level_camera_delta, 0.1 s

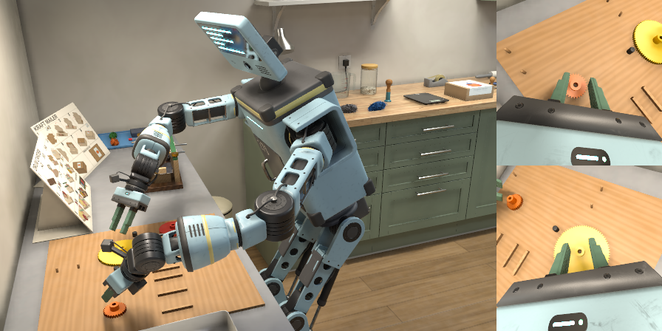R -422 707 1338, -36 75 -56, -84 0 54, 36. L -367 733 1046, -58 74 34, 51 0 86, 36. Base. Camera 1620, -1 36 93, 100 4 0

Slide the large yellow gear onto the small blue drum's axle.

R504527492499492501500 L499508498500500500500 B500500500
